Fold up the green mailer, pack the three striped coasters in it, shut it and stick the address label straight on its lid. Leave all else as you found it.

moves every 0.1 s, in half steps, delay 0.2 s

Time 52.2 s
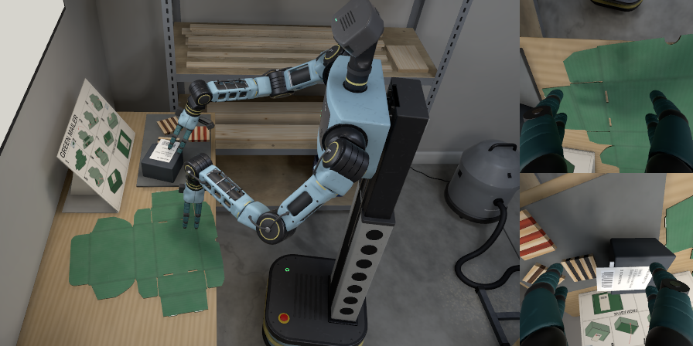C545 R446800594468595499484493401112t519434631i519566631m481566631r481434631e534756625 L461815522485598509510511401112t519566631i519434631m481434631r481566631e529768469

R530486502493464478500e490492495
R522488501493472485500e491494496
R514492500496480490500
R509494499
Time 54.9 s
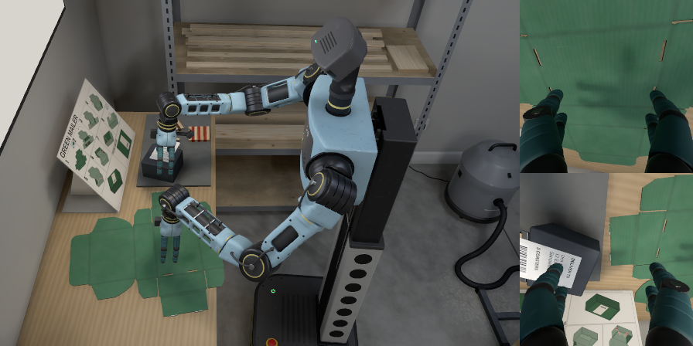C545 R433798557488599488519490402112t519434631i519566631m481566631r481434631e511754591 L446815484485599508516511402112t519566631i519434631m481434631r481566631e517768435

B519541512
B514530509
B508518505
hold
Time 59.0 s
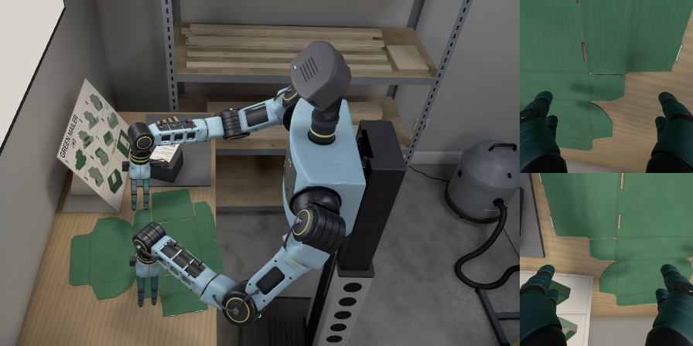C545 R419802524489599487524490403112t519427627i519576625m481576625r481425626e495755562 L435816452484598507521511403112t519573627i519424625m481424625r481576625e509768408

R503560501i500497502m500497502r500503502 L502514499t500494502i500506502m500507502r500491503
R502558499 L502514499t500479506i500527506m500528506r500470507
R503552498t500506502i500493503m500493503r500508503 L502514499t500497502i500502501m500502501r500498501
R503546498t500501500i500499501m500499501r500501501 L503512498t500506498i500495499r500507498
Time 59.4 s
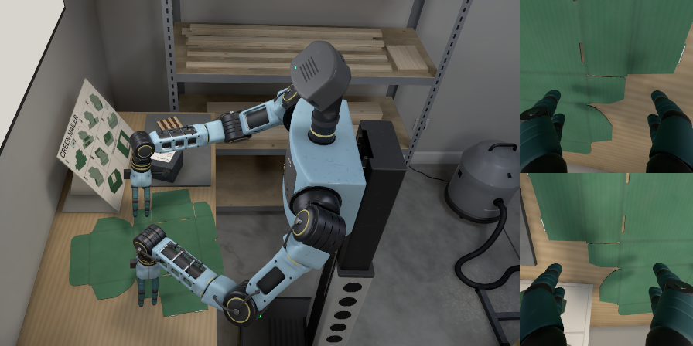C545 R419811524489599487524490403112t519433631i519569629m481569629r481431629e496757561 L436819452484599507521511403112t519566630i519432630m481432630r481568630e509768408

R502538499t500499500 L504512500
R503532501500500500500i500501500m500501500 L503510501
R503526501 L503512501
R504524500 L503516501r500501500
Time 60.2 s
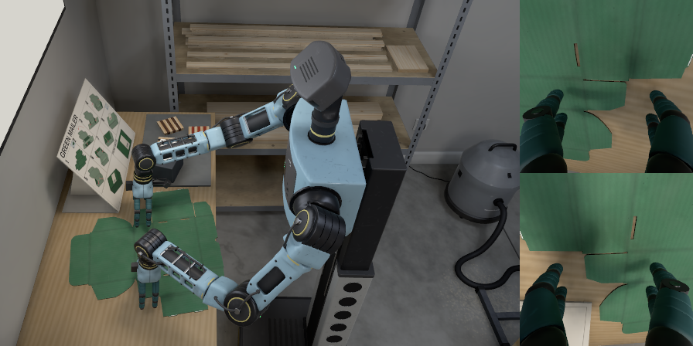C545 R419823524489599487524490404112t519434631i519566631m481566631r481433631e497759557 L436823452484599507521510403112t519566631i519434631m481434631r481567631e510769408

R563502496500512500500 L540502482498516501500
R577498487500518500500 L547500466500528500500
R584498483500520500500 L541498464500528500500
R584500480500522500500 L530500476
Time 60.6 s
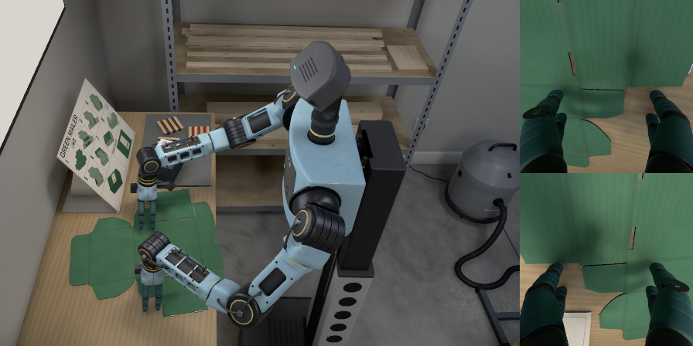C545 R423826524489599487522490403112t519433631i519566631m481566631r481433631e501762560 L439826452485599507518510402112t519566631i519434631m481433631r481567631e513770407

R568500483500518500500 L520500490
R547500492 L515500498
R527500497
R517500501
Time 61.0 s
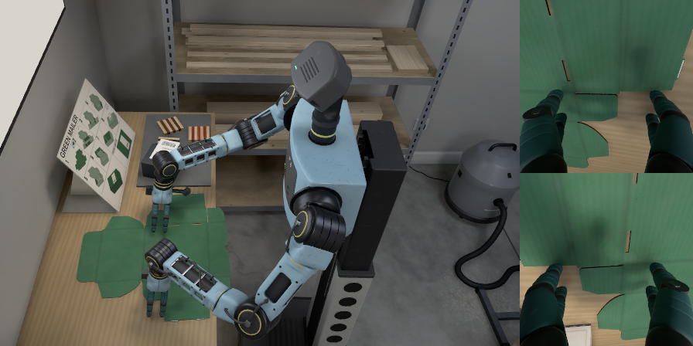C545 R436825521487598489511490401112t518433631i519566631m481566631r481433631e510767565 L444826447485598509506510401112t519566631i519434631m481434631r481567631e517770401

R506492498 L496486500
R494480499t500501500 L487472499t500497500i500504500m500503500r500496500
R490476499 L480464494508500502500t500487500i500512500m500511500r500487500
R490478499t500504500i500496500m500496500r500504500 L478466491515498502500t500487500i500512500m500513500
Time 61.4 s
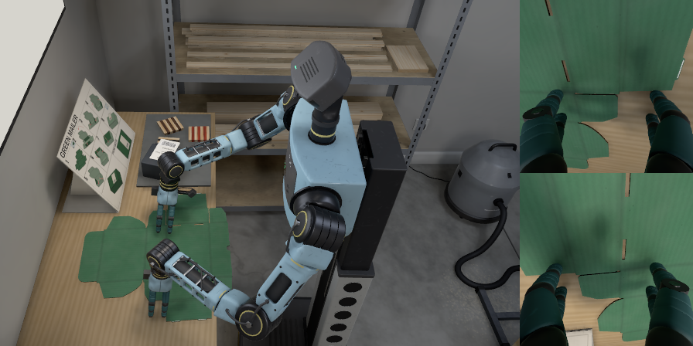C545 R439825521487599489509490401112t518433631i519566631m481566631r481433631e512767567 L445826447486599509506510401112t519566631i519434631m481434631r481567631e517770400

R510484494499500506500t500508501i500493501m500493501r500508501 L477474486524496501500t500488500i500511500m500512500r500489500
R535488488500500514500t500513504i500479505m500479505r500521505 L477480486529496501500t500488500i500511500m500512500r500489500
R569488478502502525500t500504500i500496500m500496500r500504500 L477486486529496501500t500488500i500511500m500512500r500489500
R596490468502502537500t500501498i500500498m500500498r500500498 L476488489529496501500t500488500i500511500m500512500r500489500
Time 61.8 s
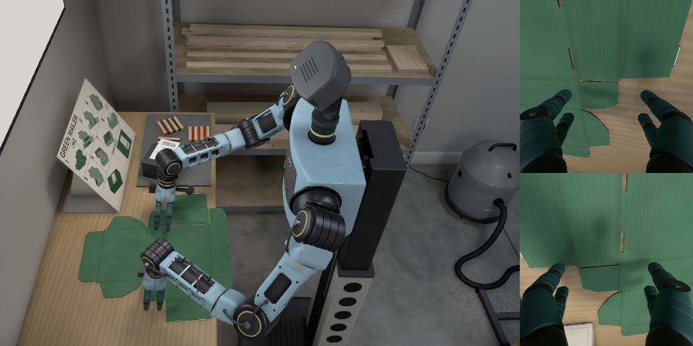C545 R438822521487598489509490401108t518438631i519563632m481563632r481437632e511767567 L442820447485598515507516402090t519552631i519446631m481446631r481554631e516769399

R617490457502502544500i500504497m500504497 L474492493529496501500t500489500i500511500m500512500r500489500
R626492449501502547500t500501499i500500498m500500498r500500498 L475496494529496501500t500495500i500511500m500511500r500489500
R630494440500502549500t500513502i500481502m500481502r500518502 L473500495529496501500t500496500i500504500m500505500r500496500
R628496433500504549500t500501500i500499500m500499500r500501500 L473502495530494502500i500505500m500504500r500495500
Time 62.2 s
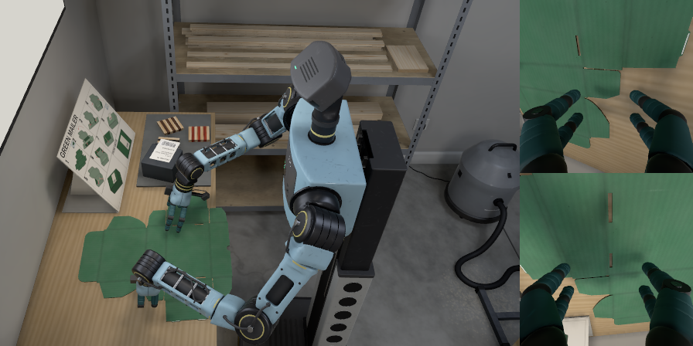C545 R450821517470595490509493401097t518443631i519557632m481557632r481443632e523769573 L438819445485594530509532406062t519537631i519459631m481460631r481541631e516769397

R628500429500504552500 L471504495530494502500t500494499i500508499m500508499r500492499
R623500425500504552500t500494499 L471504495530494502500t500499500i500502500m500502500r500498500
R621502422501502551500 L471506495529496501500i500501500r500499500
R613502420500502549500 L471508495529496501500i500499500r500501500
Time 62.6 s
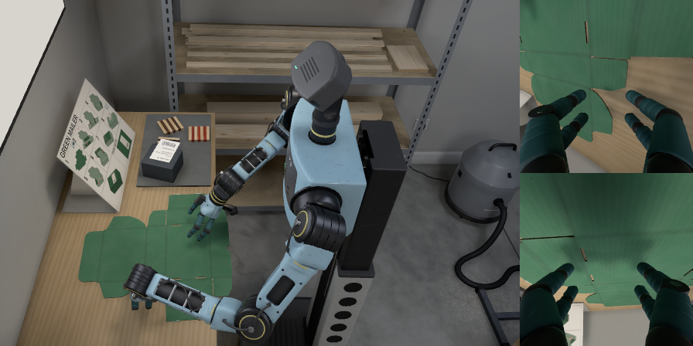C545 R469820508446584492509496400088t518447631i519552632m481552632r481448632e541771576 L433819445484588544511546412050t519533631i519467631m481467631r481534631e516769398

R598502427502502544500 L469512496529496501500i500499500
R579502438502502537500 L472514496527496502500
R553506457500500526500 L479510497520496502500
R530514476
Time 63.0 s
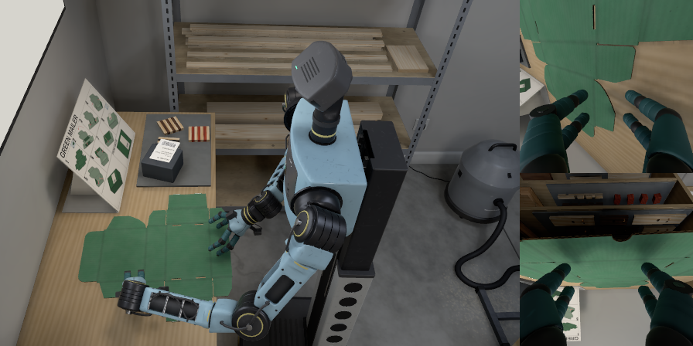C545 R486820496426567494508499400094t518444631i519555631m481555631r481444631e555774570 L428820444482580558513560421049t519533631i519467631m481468631r481533631e513768400

R514520491
R505524497
R502524499 L501500502
R500524500
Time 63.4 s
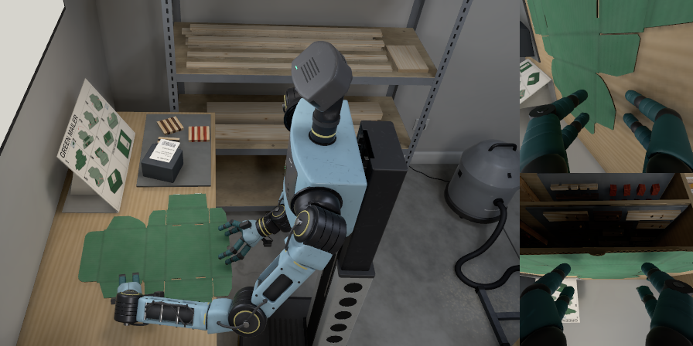C545 R492822491419559494507500400095t518444631i519555631m481555631r481444631e560775565 L425821444481574564514567427049t519533631i519467631m481467631r481533631e511767402

R501518502
hold
hold
R501504502
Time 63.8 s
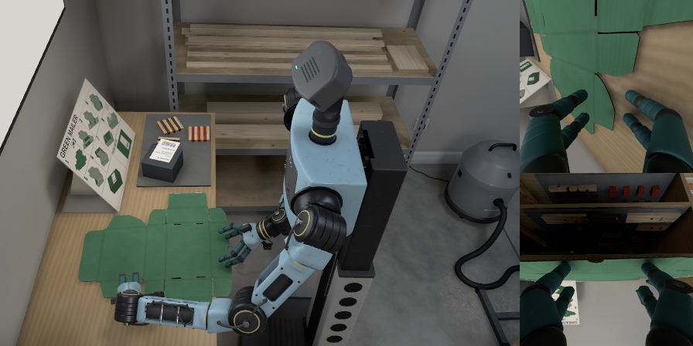C545 R492825490419558494508500400095t518444631i519555631m481555631r481444631e559775565 L425821444481574564514567427049t519533631i519467631m481467631r481533631e511767402

hold
Ri500501500
hold
Rt501500500
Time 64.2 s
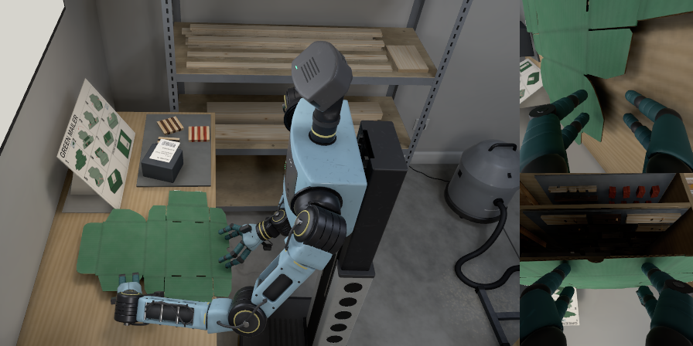C545 R492826490419558494507499400095t518444631i519555631m481555631r481444631e559775565 L425821444481574564514567427049t519533631i519467631m481467631r481533631e511768402

Ri500501500 L500498504503500501500
Ri500501499 L498496520511496503500
L495496536523494507500
L494496551532492510500
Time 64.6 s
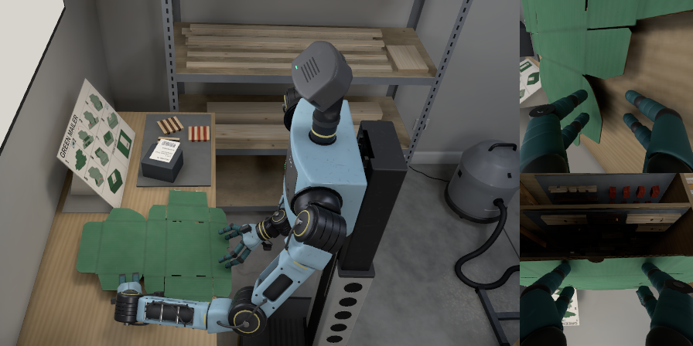C545 R492826490419558494508500400095t518444631i519555631m481555631r481444631e559775565 L425821444481574564514567427049t519533631i519467631m481467631r481533631e511768402

L496496557538494512500
Ri500501500 L496494561539496513500
R499498503 L497496559534498512500t500495500i500505500m500505500r500495500
R490488511500498500500 L499498543522500509500
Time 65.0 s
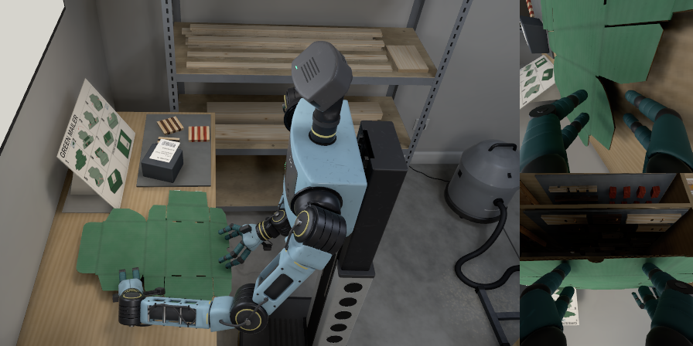C545 R492826490419558494508500400095t519444631i519556631m481555631r481444631e559775564 L424821451476564573513577438050t519533631i519467631m481467631r481533631e512769406

R481478519500496500500 L500500523t500495500i500505500m500505500r500495500
R472468527500494500500i500499501 L503502508505502504500t500496499i500506499m500506499r500494499
R464466525500492500500 L503502501500502504500t500486496i500522493m500522493r500478493
R443472515 Lt500477492i500534485m500534485r500465485
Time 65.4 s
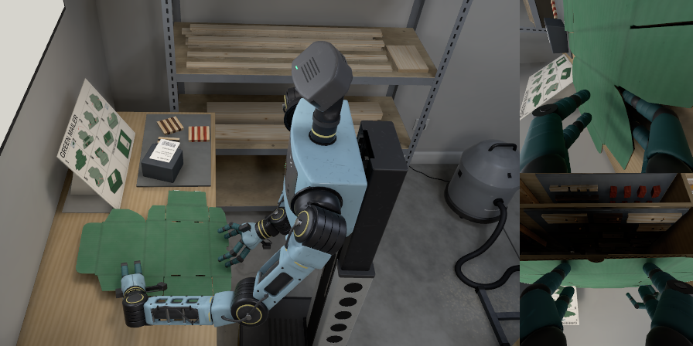C545 R491825492419559493508500400096t519444631i519557631m481555631r481444631e559775566 L423820458472551582509586450041t519528631i519471631m481471631r481529631e512770410

R419482503t499500500 L503502498499502503500t500503501i500496501m500496501r500503501
R403490492 L503500498499502503500r500517505
R404496490 Lt500514504i500478507m500479506r500522506
R422498492 Lt500505501i500490502m500490502r500515503
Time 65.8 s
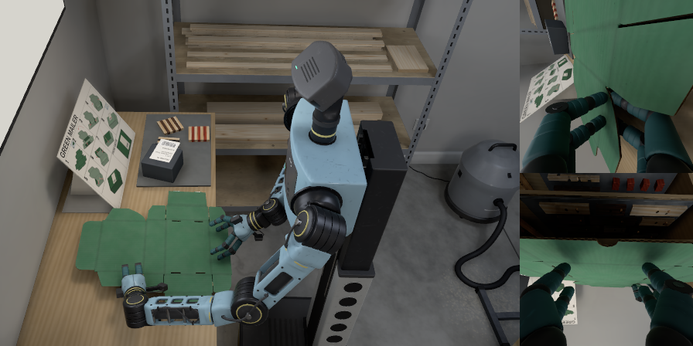C545 R483821494420559491512500401095t519444631i519556631m481555631r481444631e555774569 L424821458472550582507586450004t519513627i519493625m481491625r481510626e512771410

R446500494 Li500497501m500497501r500509502
R469508496 Lr500501500
R485520498 Lt500496499i500507499m500507499r500490498
R492528498 Lt500489497i500517495m500516495r500479494
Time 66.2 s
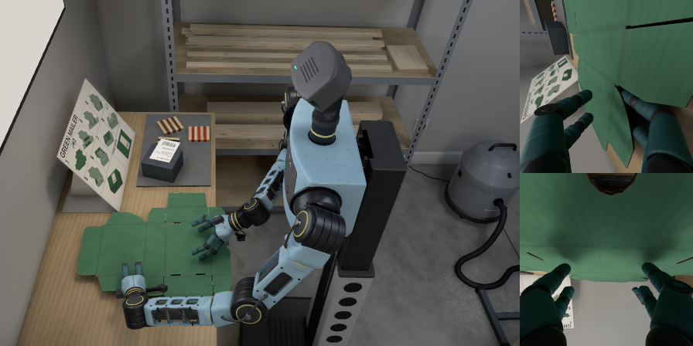C545 R470820493420559491512500401095t518444631i519556632m481555631r481444631e548776566 L424821458473550582506586450037t519526631i519474631m481473631r481532632e512771410

R496530500 L503496501499502503500t500484495i500524491m500523491r500473491
R498522501 L509486504496510512500t500491497i500513495m500513495r500486495
R498516501 L514472508493520526500t500509503i500485504m500486504r500512504
R498514501502500499500t501500500i500500499 L520462509489530535500t500513503m500479506r500520505
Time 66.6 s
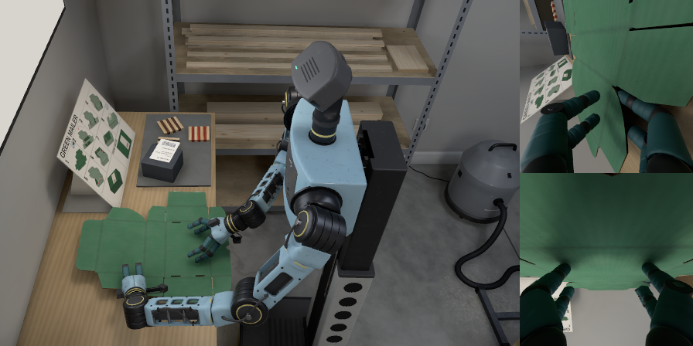C545 R467823492419558490512500401095t518444631i519556631m481555631r481444631e547777564 L424821458473550582505586450015t519519629i519488627m481487627r481515628e512771410

L525458510488534538500t500513503i500482505m500481505r500521505
L532456510490534540500t500507500i500490501m500491501r500515501
L537456510490534540500t500505499i500492500m500494500r500512500
L541456512492536540500i500495500
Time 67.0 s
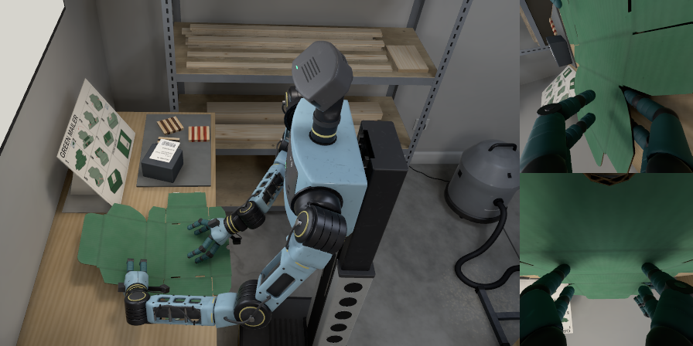C545 R467824492420559490512499401095t518444631i519555631m481555631r481444631e546777564 L426816459475550583486583446040t518532632i519476631m481474631r481529631e514771409

Rt502501501i500501501 L545458512492536540500t500502499i500494500m500494500r500507499
L548460512495534536500i500504500m500504500r500500499
Rt502501500 L549464510496532531500t500496500i500507499m500507499r500494500
Rt502501500 L549466510499526524500t500496501i500503500m500503500r500497501
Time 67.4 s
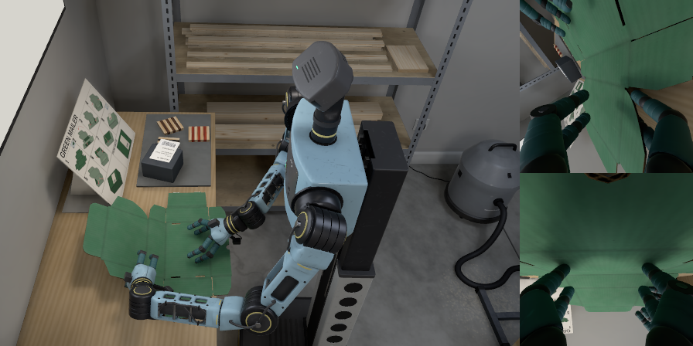C545 R467824492420559490511499401095t518444631i519555630m481555631r481444631e546777564 L432810461480549585458574447057t518542631i519468631m481468631r481542631e518773405

L549470510500524519500t500499500i500495500m500495500r500502500
L547474511501520513500t500501500i500491500m500492500r500506500
Rt502502501 L549476510501520513500t500497500i500495500m500495500r500503500
L549480510500518512500t500497500i500496500m500496500r500504500
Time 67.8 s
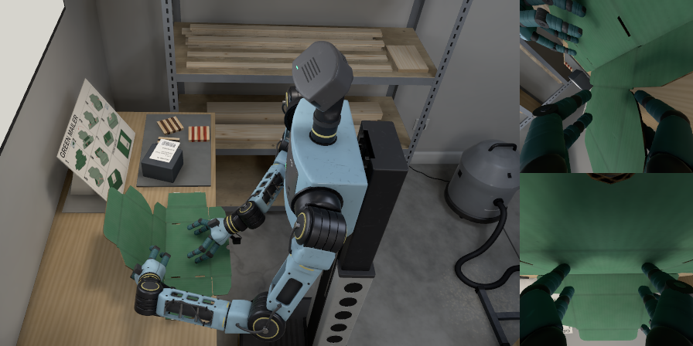C545 R467824492420559490512499401095t518444631i519555631m481555631r481444631e546777564 L440805462485548586440565453059t519546631i519471631m481471631r481540631e523774402

L550482509501520513500t500502501i500485500m500485500r500510500
Rt502502500 L555486508501522513500t500505501i500483500m500483500r500508500
L559490508502524518500r500505500
Ri500502501 L564496504501526521500t499502501i500489500m500489500r500506500
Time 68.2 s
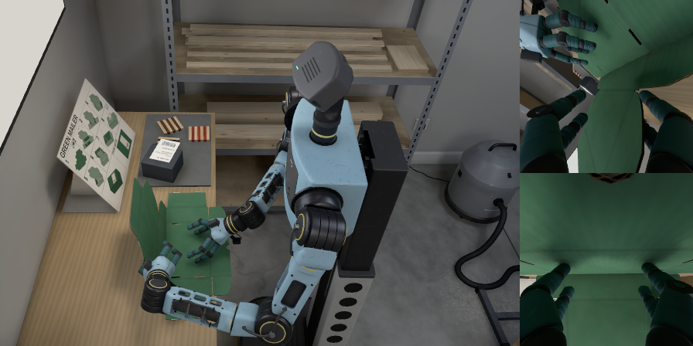C545 R467824492420559490512500401095t518444631i519555631m481555631r481444631e546777564 L447801463491548587431560460074t519553630i519463631m481463631r481546631e527774400

L566500503502528522500t499503501i500489500m500489500r500508500
L571506500503532524500
Ri500501500 L573514496503538524500t499499503i500494500m500494500r500506500
Rt502502501 L571520493503542527500t500496503
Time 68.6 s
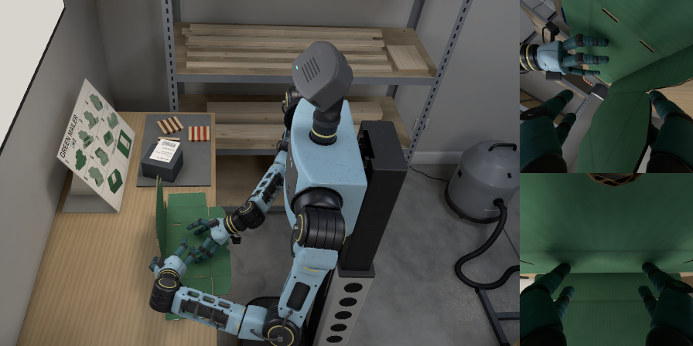C545 R467824492420559490512500401095t519444631i519556632m481555631r481444631e546777564 L457800464497547588420552470104t519566629i519446631m481446631r481555632e533775397

L567528491501544528500t500493504m500498500
L563538491499544532500t500490504
L555542494498540530500t499489504
Ri500501499 L540534496498530523500t499488504
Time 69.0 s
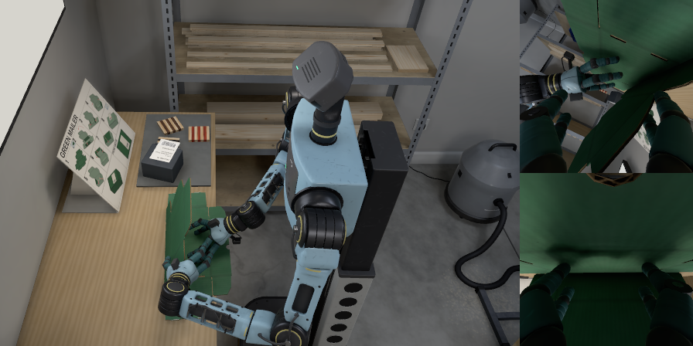C545 R467824492420559490512500401095t519444631i519556632m481555631r481444631e546777564 L468803462508547588409540487112t519571629i519440631m481440631r481560631e537775394

Lt499487504
Lt499487503
Lt499488503
hold
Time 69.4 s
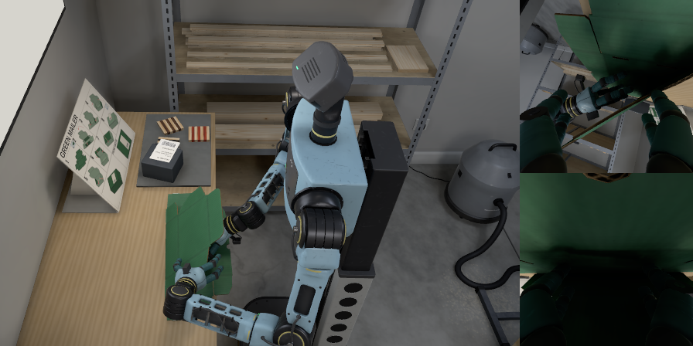C545 R467824492420559490512500401096t519444631i519557631m481555631r481444631e546777564 L474808461516550585404527503111t519567631i519440631m481439631r481561631e539774393

hold
Ri500499501 L499500503501498497500
L486488504501490487500t500495501
Rt501503500i500498501 L472476508502480477500t501495500i500501500m500502500r500498500
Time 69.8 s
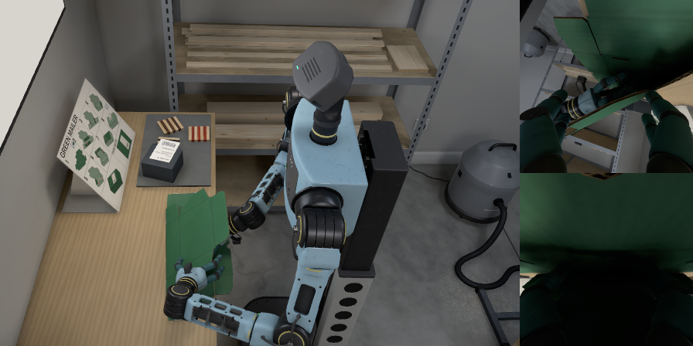C545 R467824492420559491512501401097t519444631i519557630m481555631r481444631e546777564 L475808461517550585403525504105t518561632i519440631m481439631r481561631e538774393

L457468511502468470500t501494501i500512502m500512502r500489502
L446466512503462467500t501486502i500528503m500528503r500473503
Ri500497501 L437468513501458468500t500473501i500545498m500545498r500456498
L432474512500456469500t500462497i500555486m500556487r500445487
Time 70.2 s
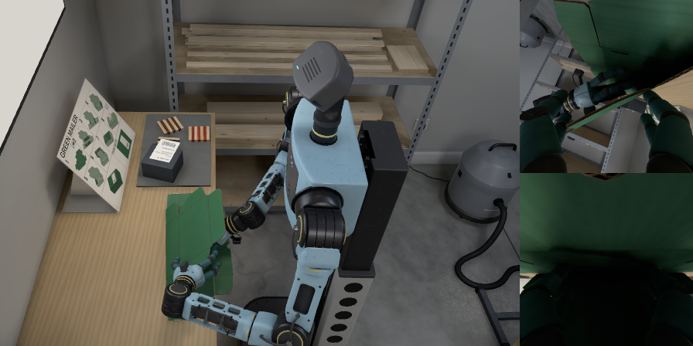C545 R467824492420559490512500401097t519444631i519557631m481555631r481444631e546777564 L472805462514548587406534497098t518557632i519442632m481443632r481558632e537774394

Rt501503501 L431482510499460472500t500466496i500541486m500541488
Ri500497501 L433488507499464472500t500483498i500515494m500515495r500484494
Ri500497501 L435498505499470472500t500502501i500486506m500494503r500512505
Ri500497501 L437504504500472474500t500498499i500488510m500500504r500508508
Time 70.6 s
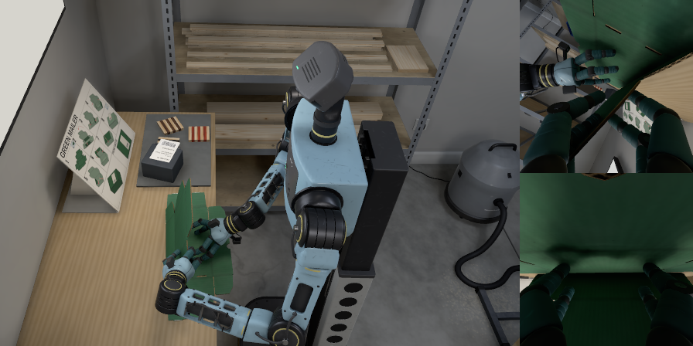C545 R467824492420559490512500401097t519444631i519557631m481555631r481444631e546777564 L461800463501546589415547477022t518535633i519497625m481487629r481505626e534775396

Ri500497501 L439510505500474477500t500500499i500489508m500499504r500509507
L443514500500476481500t501496499i500498504m500503502r500502504
Rt501504502i500496501 L447516498499478484500t501500500i500497501m500500501r500503501
L449520494500480486500i500499500m500501499r500501500
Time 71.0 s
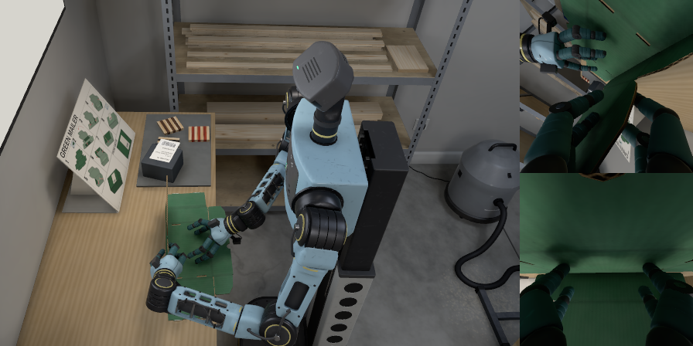C545 R467824492420559490512500401097t519444631i519557631m481555631r481444631e546777564 L451800463494547588426557465029t518533632i519488632m481483633r481513633e529774398

Rt501504501 L451522493500480486500t500511501i500489500m500490499r500510499
R499508503i500495501 L452522495500480486500
R501492502i500492502m500494501r500506501 L460518497500484488500i500490499m500490499r500510499
R508476502502498499500t500511501i500480502m500482501r500518501 L472514494496488490500t500502500i500489499m500489499r500511499
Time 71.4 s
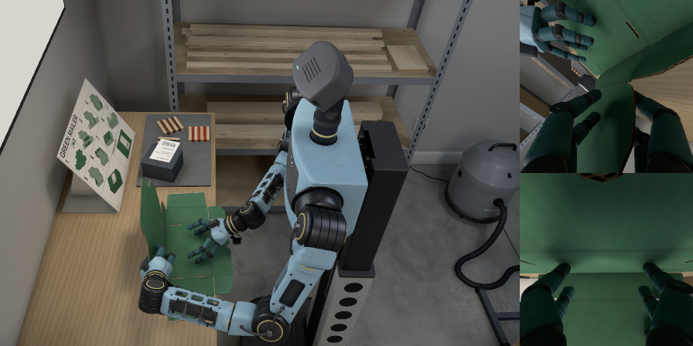C545 R467824492420559491512500401097t518444632i519557631m481555631r481444631e546777564 L443803463488547587436563457036t519536633i519484633m481482633r481517634e524774401

R519470504511488498500t500524501i500461499m500463498r500537498 L487508480487492494500t500498499i500486499m500487499r500514499
R535470506522478498500t500536496i500446487m500447487r500553487 L500504462477496493500t500497499i500489499m500491499r500511499
R543480508531468497500t500538489i500449477m500449478r500551478 L507502448466498495500t500496498m500496499r500506499
R546486509536464497500t500495499i500503500m500503501r500497501 L509504440461500494500t500495499i500498499
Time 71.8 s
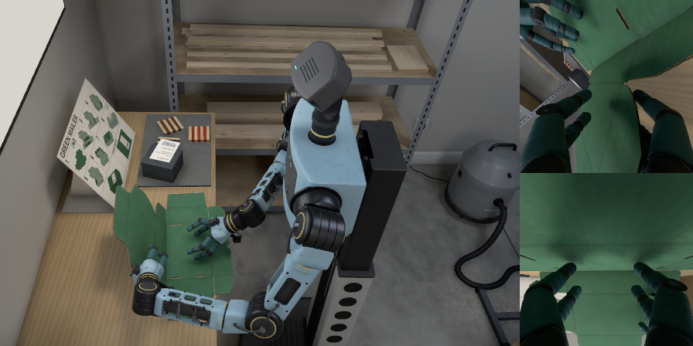C545 R468822493420560490513501401066t519456633i519539633m481538633r481461633e547777565 L437806462485549586443567452056t518542633i519470632m481468633r481531633e521773402

R541490509537462495500t500494503i500519508m500518507r500483507 L508506441457500492500t500495499r500500499
R540492510537462495500t500494504i500523510 L508506445457500492500
R540494510537462495500 L519498462468500494500t500499500
R540496510536462494500t500502500 L532486480
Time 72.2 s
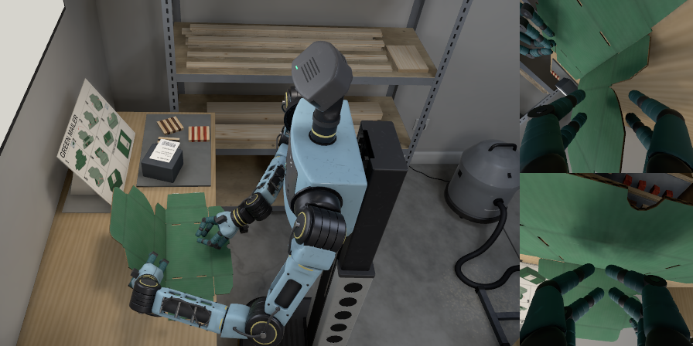C545 R474819494423563487531518406022t519474630i519512628m481515629r481485629e546774571 L438806453486565575445558439056t518537631i519464631m481464632r481536632e521771396

R540496510536462494500m500501500 L547474496m500501500e532504483
R536498513538462493500 L556470507496498498500t500494500i500506500m500506500r500494500
R535498511539462494500 L566486527498490489500t500488500i500512500m500512500r500488500
R532498510537462495500 L572508547499480479500t500488500i500512500m500512500r500488500
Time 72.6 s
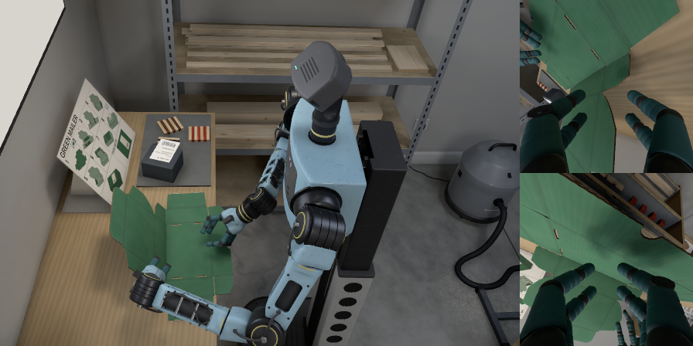C545 R480818495428568484550534420029t519477631i519523631m481523631r481478631e544771576 L442806448488575565447550432055t518536631i519464631m481464632r481536631e523769392

R531502511537462495500 L570528570499470472500t500488500i500512500m500513500r500488500
R531504511536462494500 L562540579499464468500t500495498i500507498m500508498r500493498
R529510512536462494500 L544548588498462463500t500484494i500523491m500524491r500477492
R528516511536462494500 L527554592498460463500t500495499i500507498m500508498r500493498
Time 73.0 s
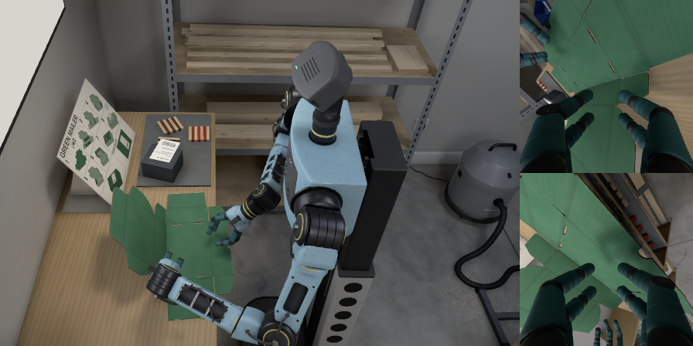C545 R486818497433573485565547441030t519477631i519523631m481523631r481478631e542769579 L452805453488577563457553427030t518522632i519476631m481476632r481524631e530772392

R526522512537462495500 L513556596498460463500t500487496i500519493m500519492r500482493
R525528513539462494500 L507558597497460464500t500506503i500492504m500491504r500508504
R525532513539462494500 L503554591497466469500
R523534514538462493500 L501548577497472473500e486512572
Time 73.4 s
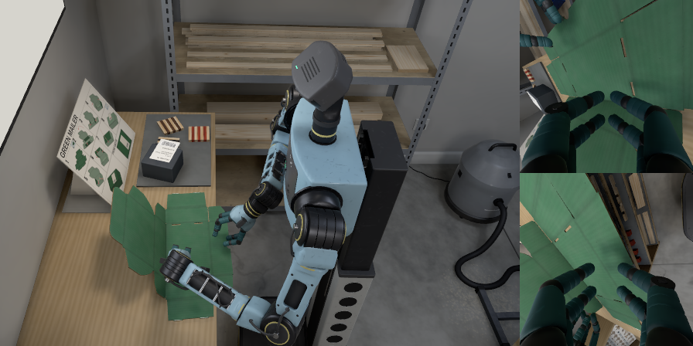C545 R490821499439578486577554466030t519477631i519523631m481523631r481478631e539768580 L458813467491580560485558420004t518511628i519491627m481492627r481509627e531776400

R522538512536462494500 L501540551499480484500
R519538512535464495500 L501532528
R516530507526474496500 L503528508
L503524501
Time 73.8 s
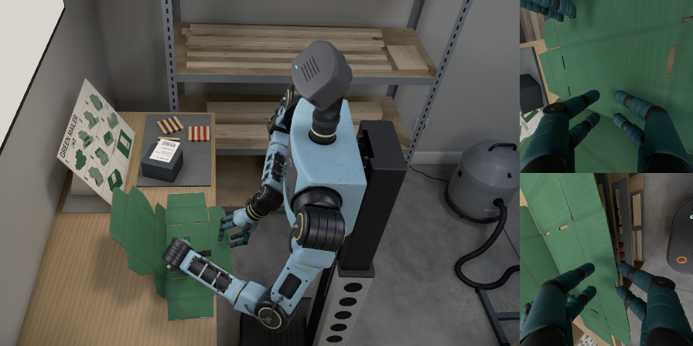C545 R493826501443582491582556494030t519477631i519523631m481523631r481478631e536768580 L458822480494582558507558419019t518518631i519483631m481483631r481517631e529778412

R504506500506494498500 L502518499
hold
hold
Lt500503501r500504501
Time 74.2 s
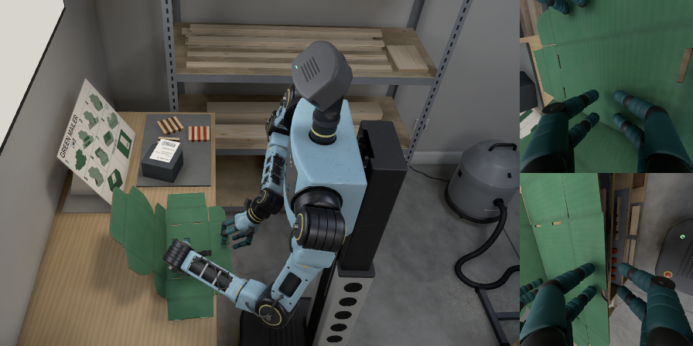C545 R495830502446584494583555509030t519477631i519523631m481523631r481478631e535768580 L458825481493582557510558419018t518516630i519482631m481482631r481516630e529778413

Lt500504502
Lt500505502r500505502
Lr500506502
Lt500506502
Lt500507502r500507502
R499500503
Lt500508502r500508502
hold
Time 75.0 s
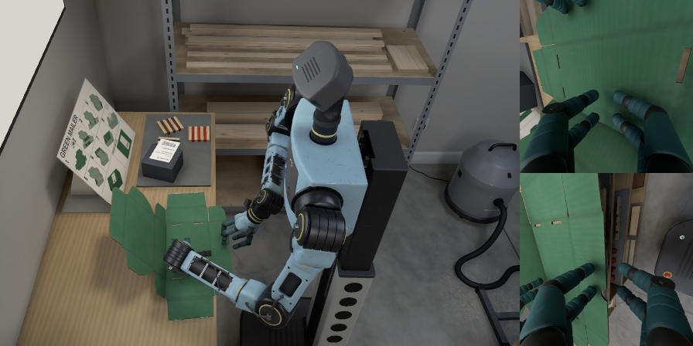C545 R495830502446584494583554510030t519477631i519523631m481523631r481478631e535768580 L458825481493582557510558419017t518515630i519482631m481482631r481516630e529778413

R500500500 Lt500508503r500508503
Lr500508503
Lt501508503r500508503
Lt501509502r500509502
R493500500500498500500 Lr500509502
